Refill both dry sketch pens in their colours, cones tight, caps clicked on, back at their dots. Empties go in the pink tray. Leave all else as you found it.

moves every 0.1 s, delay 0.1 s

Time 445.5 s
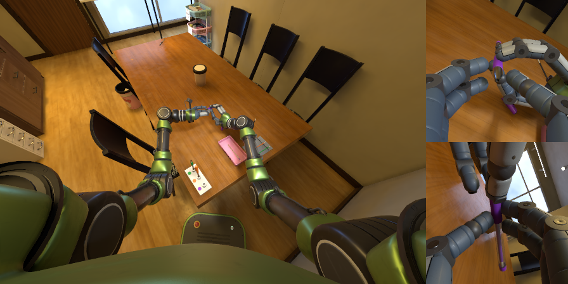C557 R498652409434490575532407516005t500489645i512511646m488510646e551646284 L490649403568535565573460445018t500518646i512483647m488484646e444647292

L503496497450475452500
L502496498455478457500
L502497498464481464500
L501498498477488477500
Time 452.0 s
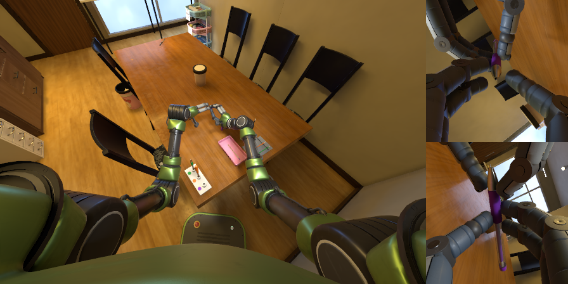C557 R498652409434490575532407516005t500489645i512511646m488510646e551646285 L489648405569533564444581518018t500518645i512483647m488484646e451650286

L499503497449476454500
L500503497450476454500
L500503497450476454500
L500502496450476454500
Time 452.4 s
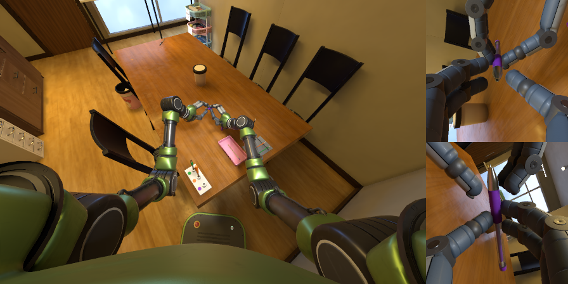C557 R500652413435490575532407516005t500489645i512511646m488510646e551647287 L490649408569533564496590457018t500518645i512483647m488483646e449646299

L501501496450476454500
L502501496450477454500
L502500496450476453500
L503499496450476453500
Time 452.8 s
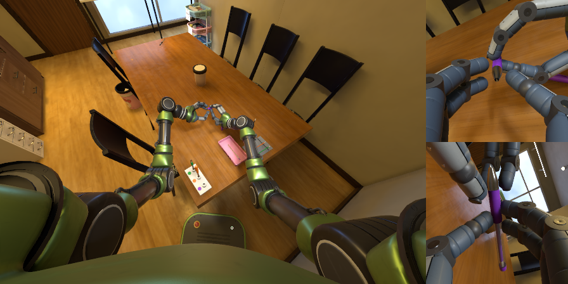C557 R498652409434490575532407516005t500489645i512511646m488510646e551646284 L489650404568534565551541424018t500518645i512483647m488483646e445644297

L503498496450476453500
L503498496450476453500
L503497496454477456500
L502498497460480462500
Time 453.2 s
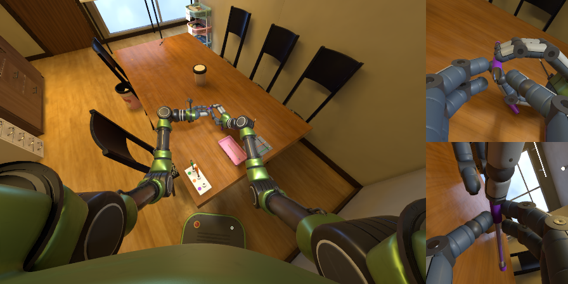C557 R498652409434490575532407516005t500489645i512511646m488510646e551646284 L490649403568535564573464442018t500518645i512483647m488483646e444647293

L502497497471486472500
L501498498483492484500
L501499498
hold
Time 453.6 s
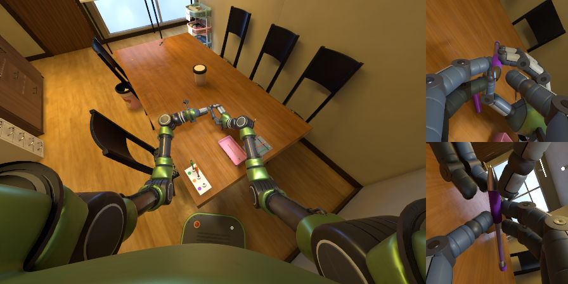C557 R498652409434490575532407516005t500489645i512511646m488510646e551646285 L490649403569534564563428470018t500518645i512483647m488483646e445650286

hold
Rt500516492i500487494
L500499499501500500500
hold
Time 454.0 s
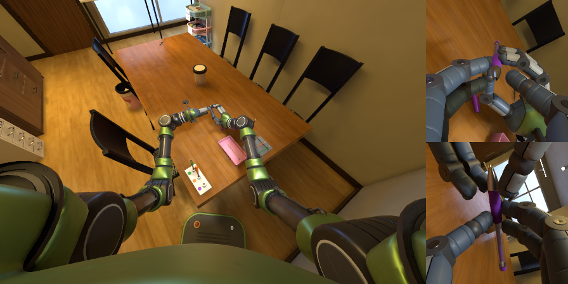C557 R498652409434490575532407516005t500489645i512511646m488510646e551646284 L490649403569534564563428471018t500518645i512483647m488483646e445650286

L500500498t500496500i500505500m500504500
Lt500495500i500506500m500505500
Lt500495500
Lt500495500i500506500m500505500
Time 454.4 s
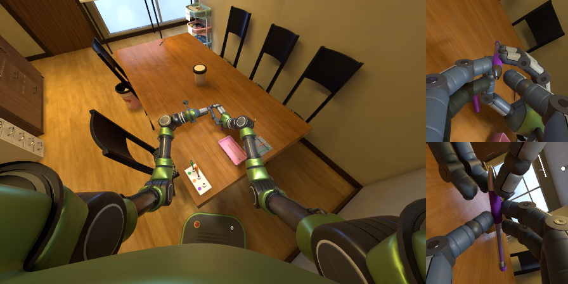C557 R498652409434490575532407516005t500489645i512511646m488511646e551646284 L490649403569534564563428471011t500514646i512487647m488487647e445650286

Lt500495500i500506500m500505500
Lt500495500i500501499m500505500
Lt500500499m500505500
Lt500498499i500504498m500501499
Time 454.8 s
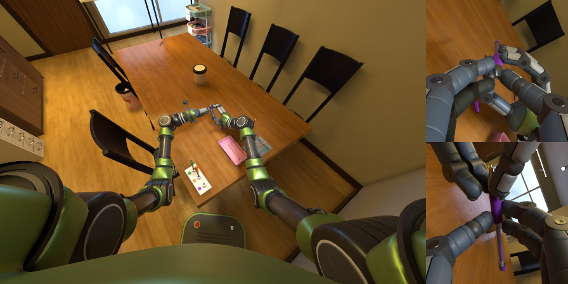C557 R498652409434490575532407516005t500489645i512511646m488511646e551646284 L490649403569534564563428471003t500511646i512489648m488492647e445650286

Lt500496498i500508498m500502499
Lt500492497i500509497m500503498
L500499499502500501500i500508498
L500499499509504508500
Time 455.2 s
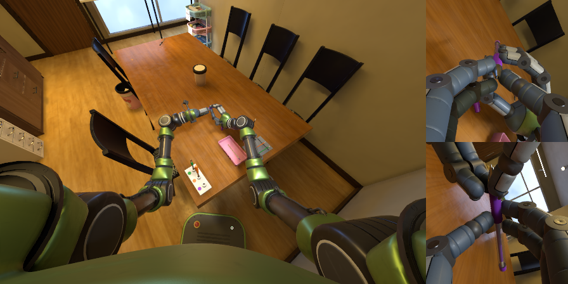C557 R498652409434490575532407516005t500489645i512511646m488511646e551646284 L490649403569534564563428471000t500509645i512490647m488495645e445650286

L500500499518509516500t500495498i500508497
L499501500530515528500i500509497
L498501501539519536500
L498501501545522542500
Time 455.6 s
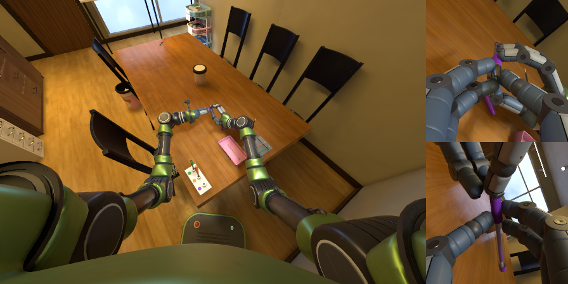C557 R498652409435490575532407516005t500489645i512511646m488511646e551646285 L490649403569533565571451450000t500509645i512489648m488496645e444649288

L497500501547523544500
L498499501547524545500
L498499501547524545500
L498498502547524545500
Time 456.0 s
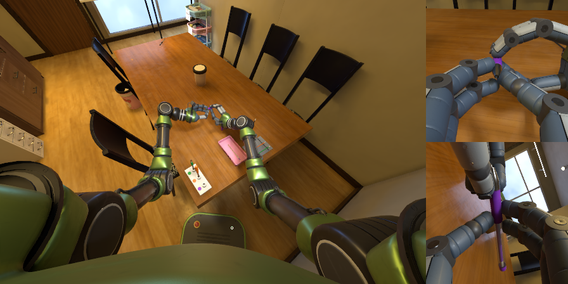C557 R498652409434490575532407516005t500489645i512511646m488511646e551646284 L489650403569533565561522424000t500509645i512490648m488496645e444646295

L499498502547523545500
L499497501548523545500
L500496501548523545500
L499496500548523545500
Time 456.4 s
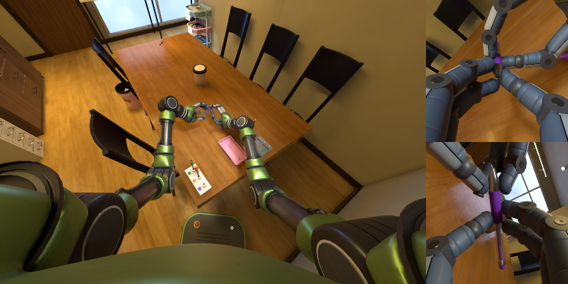C557 R498652409434490575532407516005t500489645i512511646m488511646e551646284 L489649404569533565514581444000t500509645i512490648m488496645e446645297

L500496500548523545500
L500496500548523546500
L501496499548522545500
L502496499547522544500
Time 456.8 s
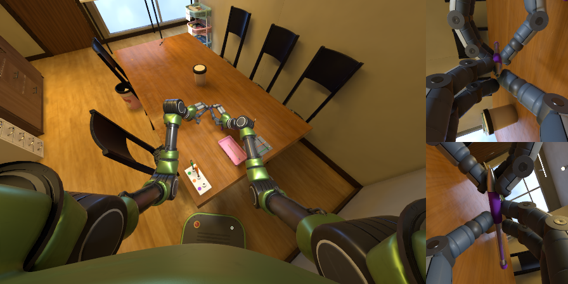C557 R498652409434490575532407516005t500489645i512511646m488511646e551646284 L488648405569533564459591498000t500508645i512490648m488496645e449647291

L502497498546521542500i500510496
L502498498544520540500t500497499
L502498497542519538500
L502499497540518536500i500509496
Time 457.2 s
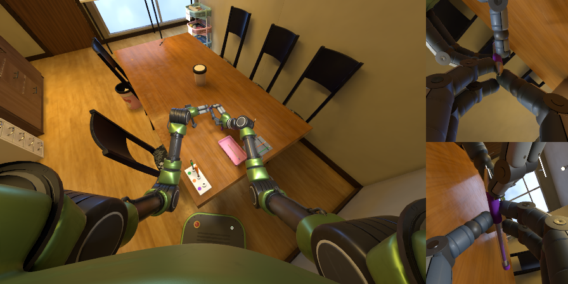C557 R498652409434490575532406516005t500488645i512510646m488511646e551646284 L489647405569534564429550551000t500508645i512490648m488496645e451651282

L502499497538517534500
Rt500515493i500489496m500486494 L502500497535516531500t500495498i500507497
L501500497531514528500t500496498i500505498
L500500498521509519500t500499500i500502500
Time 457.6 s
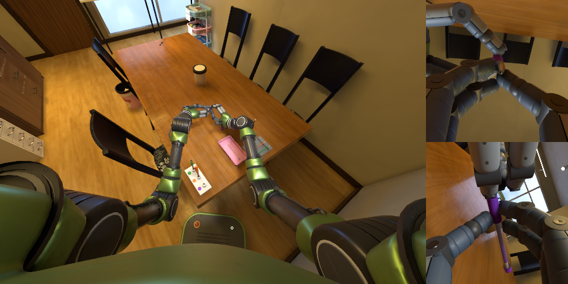C557 R498652410435490575532406516005t500488645i512509646m488511646e551646285 L490647404569534564434495575000t500507644i512491647m488496645e450654274

Lt500502500i500499500m500499500
Lt500504501i500497500m500498500
L499500499502501500500t500505500i500496499m500496500
Lt500506500i500496499m500495500
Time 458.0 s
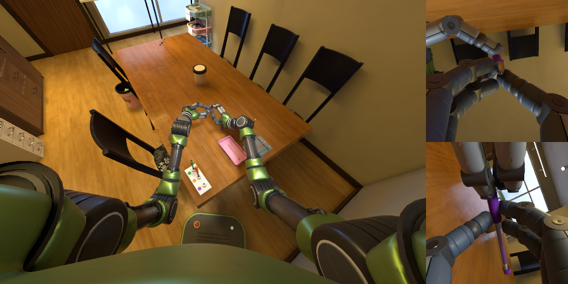C557 R498652410435490575532406516005t500488645i512510646m488511646e551646285 L490647404568534565440476576000t500509645i512488647m488495645e450654272

Lt500509500i500493499m500491501
Lt500506501i500495500m500491502
Li500497500
Lm500496501
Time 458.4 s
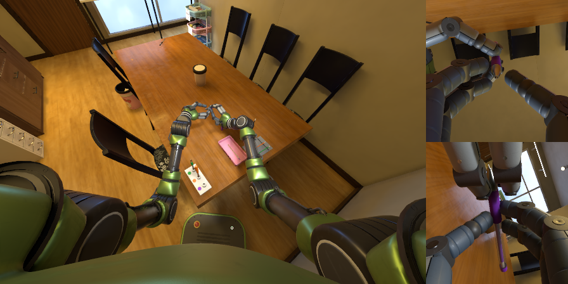C557 R498652410435490575532407516005t500488645i512510646m488510646e551646285 L490647404569533564440475576016t500517645i512482646m488486646e449654272

Li500501500
L499499498
L497498496m500499500
L494496493
L491494490
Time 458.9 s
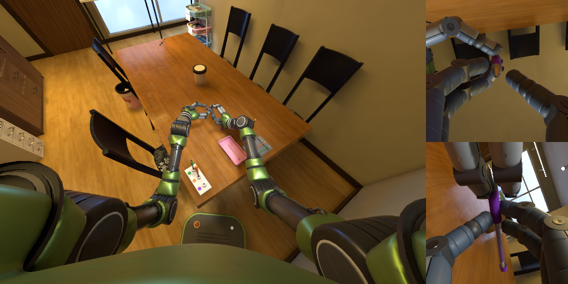C557 R498652410434490575532407516005t500488645i512510646m488510646e551646285 L489647404569533564440476576018t500518646i512483646m488484646e449654271

L489493488
L488493487
L489494489
L491495491
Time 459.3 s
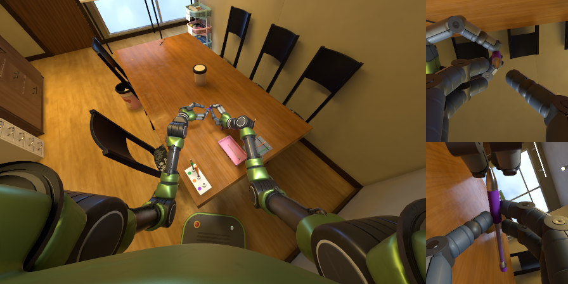C557 R498652410434490575532407516005t500488645i512510646m488510646e551646285 L486645401569533564440476576018t500518646i512483646m488483647e448655269

L495496494
hold
hold
hold
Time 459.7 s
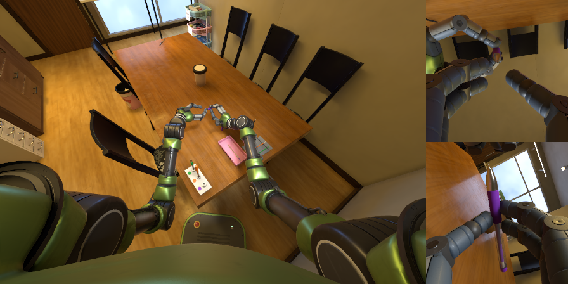C557 R498652410434490575532407516005t500488645i512510646m488510646e551646285 L484644398569533564440476576018t500518646i512483646m488483647e448655267

L504492501497500495500
L508483503494500488500
L515470507490500477500
R501499498500501501500 L520460510486499467500t500501500i500499500m500499500
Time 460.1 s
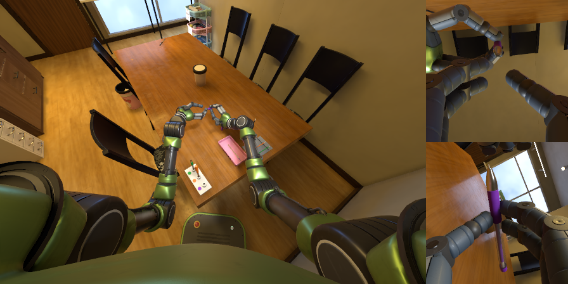C557 R498652410434490575532407516005t500488645i512510646m488510646e551646285 L485642399570532564439481577018t500518646i512483646m488483647e448655268

R503499493497503501500 L523454514482498460500
R506499486493506502500 L523452516479497457500
R511499474486510504500 L521454519477495456500
R516499463480515506500 L517457520476494456500
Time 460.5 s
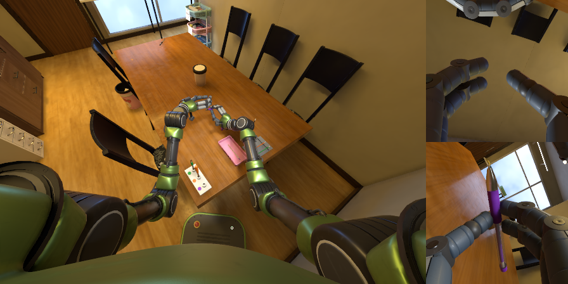C557 R499652407438493578534408519005t500488645i512510646m488510646e551647282 L493626404579509561439527575019t500519646i512482647m488482647e449653277

R521500452475519508500 L514462522475492456500
R524500446471521509500 L511466523475491457500
R526499445470523509500 L508472525474490457500
R525499446470522509500 L506478526473489458500t500501500i500499500m500499500
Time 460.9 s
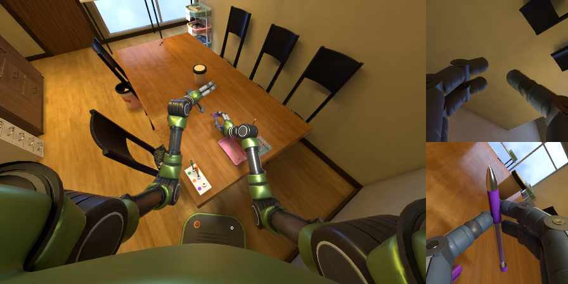C557 R507653392455513589547419536005t500488645i512510646m488510646e552653268 L497613412572488568459573555020t500519646i512482647m488482647e452649288

R523500452472520508500 L504485526471487460500
R519500459476517507500 L503492526470486461500
R514500470483513505500 L501500525469485462500
R509500480489509503500 L500506523469484463500i500499500m500499500
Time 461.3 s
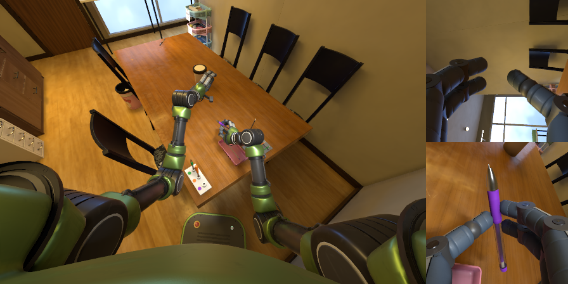C557 R515653377474538589563437546005t500488645i512510646m488510646e553655258 L498608421553483583495597523021t500520646i512482647m488482647e455644297

R504500489494505502500 L501513520468483465500
L502520517467482467500
L503527513465481468500
L503532509464479469500t500501500
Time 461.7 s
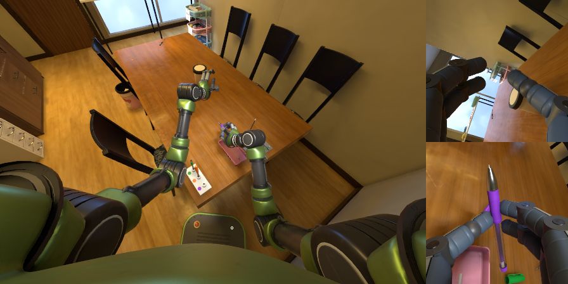C557 R516654373478544587567442546005t500488645i512510646m488510646e554656255 L498613429532499595533594490022t500520646i512481647m488481647e458640303

L505537503463478471500
L507542498463478473500
Rt500516493i500488494m500488495 L508546492462477475500
L510548486461477477500i500499500m500499500
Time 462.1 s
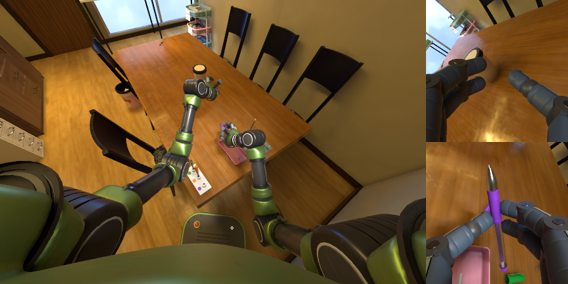C557 R518654376479544587568442546005t500488645i512510646m488510646e554656258 L501628434513532594567567467023t500521646i512481647m488481647e462636312

L512549480460476479500
L514551474460475480500
L515550469459474482500
L516550464459474485500t500501500m500499500
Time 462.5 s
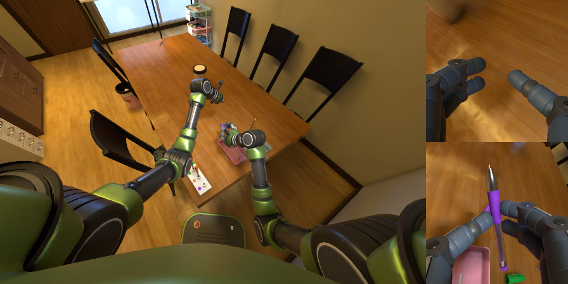C557 R518654376479544587568442546005t500488645i512510646m488510646e554656258 L505646427502569572589532467024t500521646i512480647m488480647e464633315

R500499499 L518547460458475487500
L519545457459475489500
L519541457461476492500
L517535460466479494500
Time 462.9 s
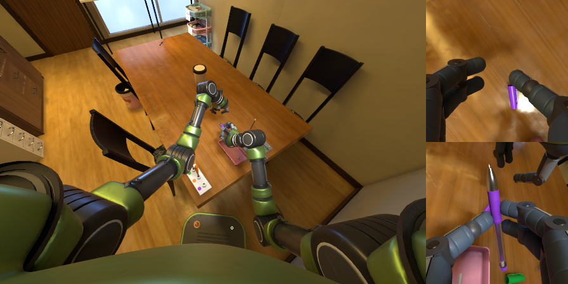C557 R518654376479544587568442546005t500488645i512510646m488510646e554656258 L511662413499595532599506486025t500522646i512480647m488479647e467630317

L513527468473484496500
L509519477482489497500
L505510487490494499500
L502504493
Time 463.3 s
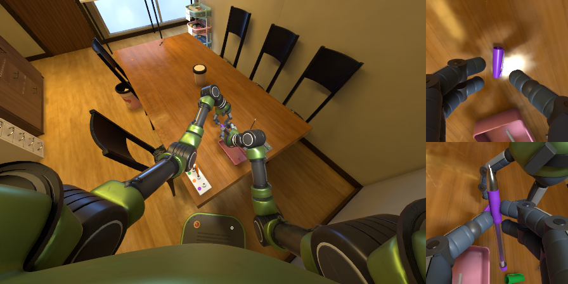C557 R518654376479544587568442546005t500488645i512510646m488510646e554656258 L515672402500600503600500503025t500522646i512480647m488479647e469628319

hold
hold
hold
L499503500
L499508500
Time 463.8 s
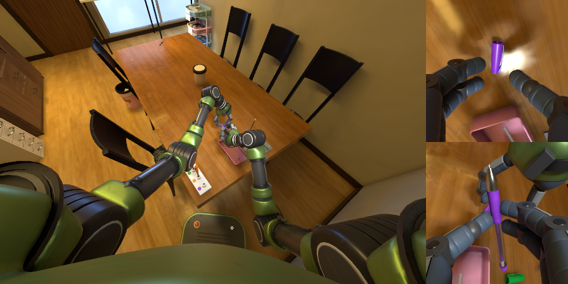C557 R518654376479544587568442546005t500488645i512510646m488510646e554656258 L516672401500600500600500505025t500522646i512480647m488479647e469627319

L499514501
L499519501500499500500
L499520501
L499518500
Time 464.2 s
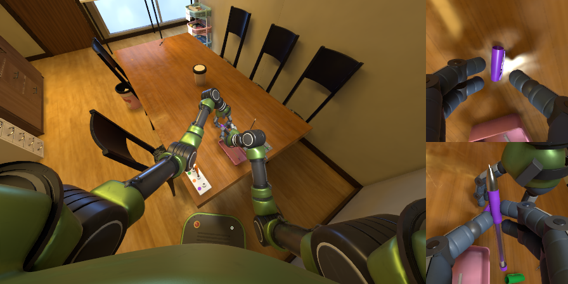C557 R518654376479544587568442546005t500488645i512510646m488510646e554656258 L515677402500600500600500505025t500522646i512480647m488479647e469627319

L499513500
L499508500
hold
hold
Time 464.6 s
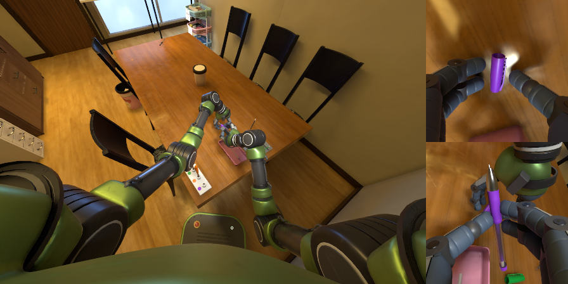C557 R518654376479544587568442546005t500488645i512510646m488510646e554656258 L515682402500600500600500505025t500521646i512480647m488479647e469627319

L500501499500500500500
Lt500496500i500504500m500504500
Lt500495500i500505500m500505500
Lt500495500i500505500m500505500
Lt500495500i500505500m500505500
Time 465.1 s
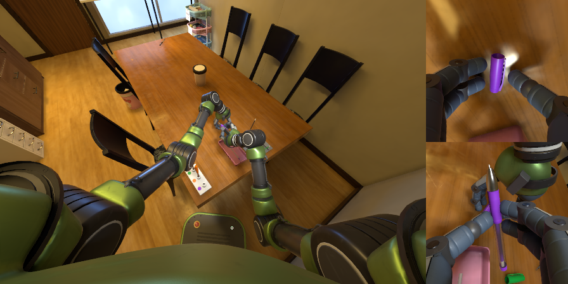C557 R516654373478544587567442546005t500488645i512510646m488510646e554656256 L514681399500600500600500506021t500519646i512482647m488481647e468627316

Lt500495500i500505500m500505500
Lt500495500i500505500m500505500
Lt500499500i500503500m500506500
L498502498t500496499i500502499m500502499
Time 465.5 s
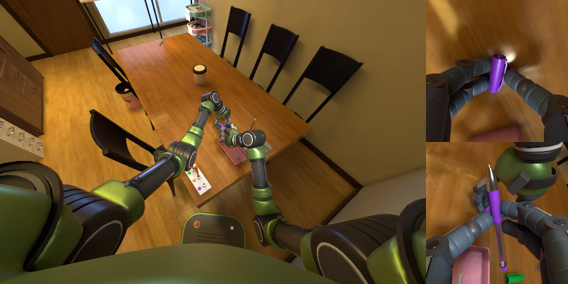C557 R518654377479544587568442546005t500488645i512510646m488510646e554656259 L516682403500600500600500505013t500516646i512487647m488486647e469627320

Lt500494497i500504498m500503498
hold
Lt500493498i500505499m500504499
Li500505499
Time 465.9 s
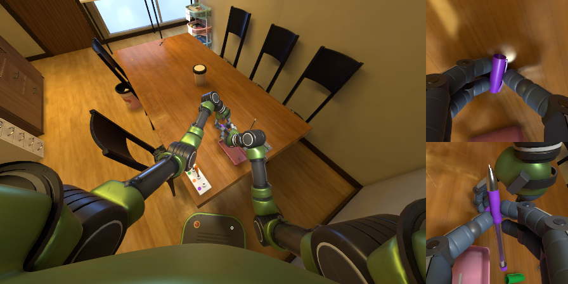C557 R518654377479544587568442546005t500488645i512510646m488510646e554656259 L515682402500600500600500505011t500515645i512487647m488487647e469627320

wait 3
L499500499
L499498499
L499492499
L499486499
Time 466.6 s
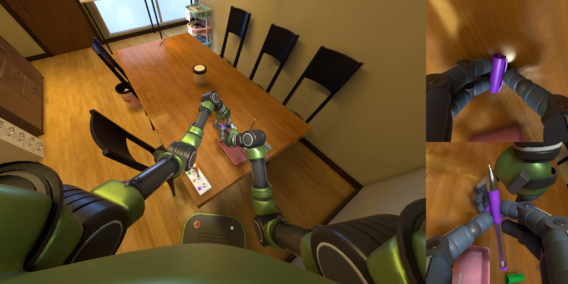C557 R518654377479544587568442546005t500488645i512510646m488510646e554656259 L515682402500600500600500505011t500515646i512487647m488487647e469627320

L497481503504503500500
L493480508509506499500
L487482518518512499500
L481486526526517499500
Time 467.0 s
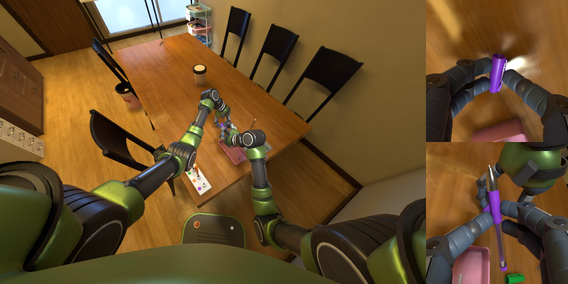C557 R518654376479544587568442546005t500488645i512510646m488510646e554656258 L514677403500600504600500503011t500515646i512487647m488487647e469628319

L476488533534522501500
L472488535539524502500
L472484534542525504500
L472481532543525506500
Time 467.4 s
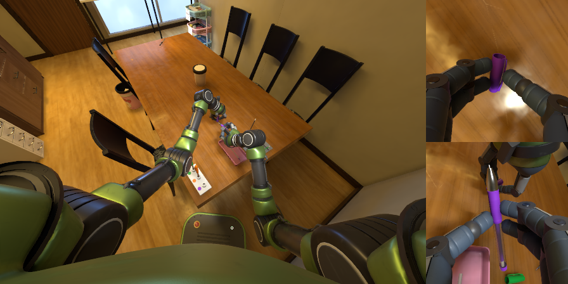C557 R518654376479544587568442546005t500488645i512510646m488510646e554656258 L508672414505593537598502480011t500515646i512487647m488487647e464633315

L473477526543525508500
R499499499499500500500 L474474521543524510500
R493500501496501501500 L475472514544523512500
R484502504491503502500 L476470508544522514500
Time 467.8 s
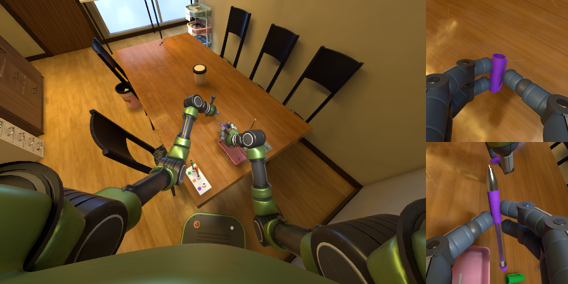C557 R516654373478544587567442546005t500488645i512510646m488510646e554656256 L497664422515566574588525460011t500515646i512487647m488487647e457639304

R470505508484507505500 L477470501544521517500
R458506512478510506500 L478469495543520519500
R452507513475511507500 L479471488543518521500
R453506512475510507500 L480473483542517522500
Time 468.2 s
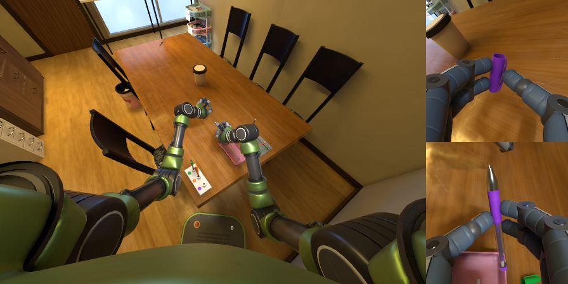C557 R508655376481556581573453550005t500488645i512510646m488510646e550654264 L489654424527527592570560462011t500514646i512487647m488487647e451646295

R464505509480508506500 L482476476541516524500i500506498m500505498
R476503505486506504500 L484479472541515526500
R487501502 L486484467540514529500
L487489463539513530500
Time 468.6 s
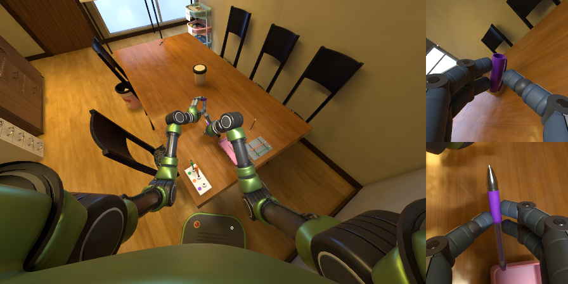C557 R496658379484572568580469551005t500488645i512510646m488510646e544649277 L484646418541496591549586482011t500515646i512487647m488487647e448650284

R499499499499500501500 L487494461538512532500
L488499460536511533500
L489504461533509532500
L491508464530507530500
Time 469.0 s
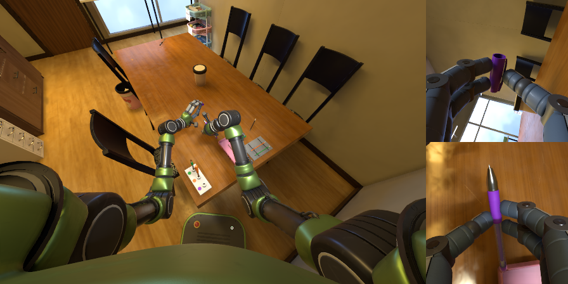C557 R494658379485575564581473551005t500488645i512510646m488510646e543648278 L479642405561474575511596524011t500515646i512487647m488487647e446654274

L495511469524505524500
L500512474517503518500
L505512479510502511500
L508512483506501506500
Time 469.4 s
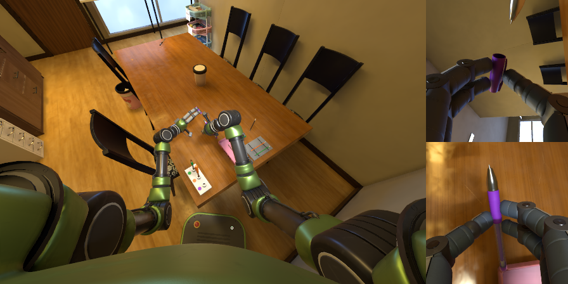C557 R494658379484575564581473551005t500488645i512510646m488510646e543648278 L477644395573474563488586549011t500515646i512487647m488487647e445656265

L509510488
Ri500489495m500487494 L507506492
L504503495
hold
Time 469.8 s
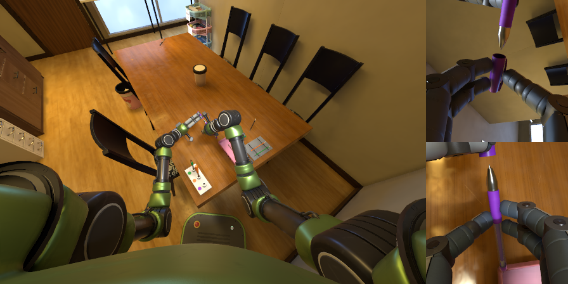C557 R494658379484575564581473551005t500488645i512510646m488510646e543648279 L480648390576475561482581555011t500515646i512487647m488487647e446656260

hold
hold
L501499499500501501500
L501499500499502502500
L502500500499503503500
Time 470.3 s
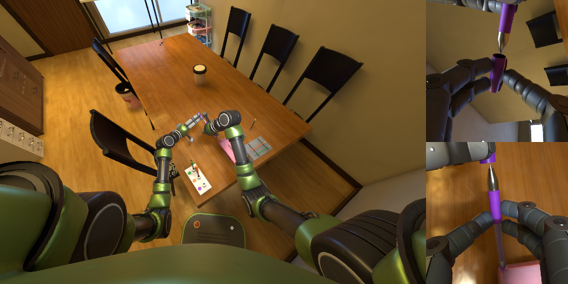C557 R494658379484575564581473551005t500488645i512511646m488510646e543648279 L480649389576476560482581555011t500515646i512487647m488487647e446657259

L503500499499503503500
L505502497499503503500
L506503495500503502500
L507505493
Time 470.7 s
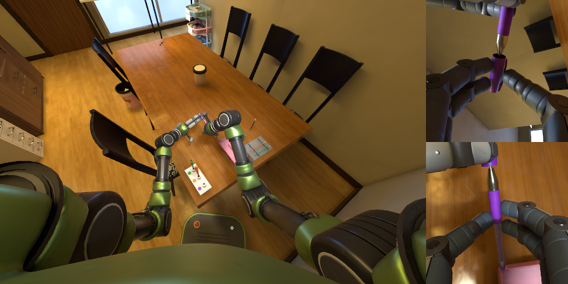C557 R494658379484575564581473551005t500488645i512511646m488510646e543648278 L481649389579479558481581555011t500515646i512487647m488487647e446656261

L508507492
L507507492
L507506493
L505503495
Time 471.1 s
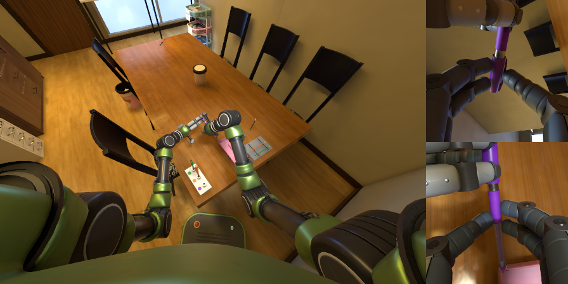C557 R494658379484575564581473551005t500488645i512511646m488510646e543648278 L483652387580480557481581555011t500515646i512487647m488487647e446657259

L503501497
L501500498
hold
hold
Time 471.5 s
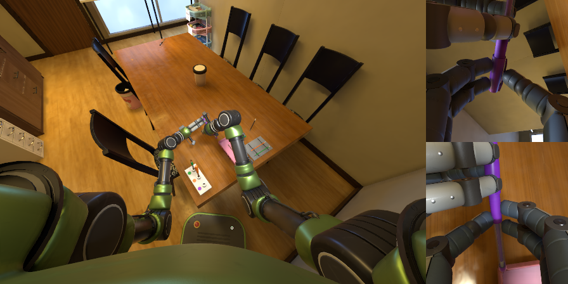C557 R494658379484575564581473551005t500488645i512511646m488510646e543648279 L484653386580480557482581555011t500515646i512487647m488487647e446657258

Lt500496499i500504498m500504499
Lt500499500i500502500m500501500
Lt500501500i500499500m500499500
Lt500502500i500498500m500498500
Lt500503500i500496500m500496500
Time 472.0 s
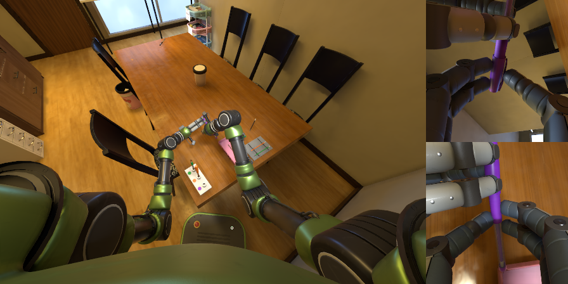C557 R494658379484575564581473551005t500488645i512511646m488510646e543648279 L484653386580480557482581555013t500516646i512486648m488486647e446657258

Lt500504500i500495500m500495500
Lt500506499i500493499m500494499
Lt500504499
hold
